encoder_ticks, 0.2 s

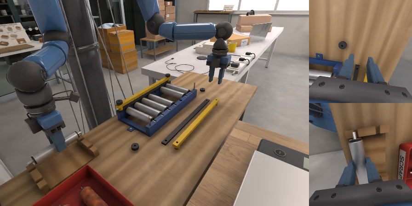R joints 40 -15 108 0 -93 51, 282 -383 64, 0 0 -100, 100 -1 0, 30. L joints 10 15 79 0 -93 -101, 521 289 85, 0 0 -100, 100 -2 0, 34. Torso joints 845. Base. Camera 766 -497 435, -54 66 -52, 79 61 -4
2498,1879,3272,2048,991,2629,30,2157,2214,2943,2050,988,904,34,845,0,0,2048

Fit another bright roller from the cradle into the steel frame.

2447,1900,3289,2048,954,2629,19,2157,2215,2941,2050,989,904,34,845,0,0,2048
